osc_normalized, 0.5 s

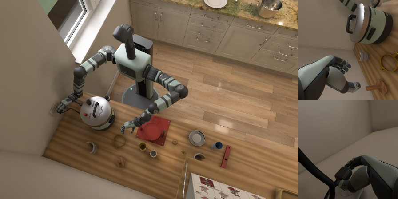R 644 -346 157, 93 -22 -29, 31 10 94, 36, tips 13 14 104, 20 63 105, 5 62 105, -8 36 47. L 547 249 284, 53 6 -85, -36 92 -16, 44, tips 13 -10 104, 18 -67 105, 3 -67 105, -10 -68 102. Base. Camera 709 510 1527, -33 -18 -93, -47 88 0

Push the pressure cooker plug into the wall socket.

[0.008, -0.044, -0.014, 0.000, 0.000, 0.000, 0.47, -0.006, -0.001, 0.001, 0.000, 0.000, 0.000, 0.000, 0.000, 0.000, 0.000, 0.000, 0.000, 0.000, 0.000, 0.000, 0.000, 0.000, 0.000, -0.09, 0.000, 0.000, 0.000, 0.000, 0.000, 0.000, 0.000, 0.000, 0.000, 0.000, 0.000, 0.000, 0.000, 0.000, 0.000]
